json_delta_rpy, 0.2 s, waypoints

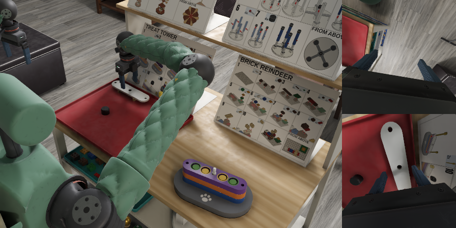R 795 187 73, 0 1 -100, 99 -16 0, 68. L 516 552 227, 0 0 -100, 0 100 0, 110. Camera -339 -710 989, 68 40 -61, 52 -86 1

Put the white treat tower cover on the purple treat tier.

{"right": {"position": {"x": 0.5, "y": -0.1, "z": -9.5}}, "left": {"position": {"x": 0.2, "y": 0.4, "z": -0.4}}}
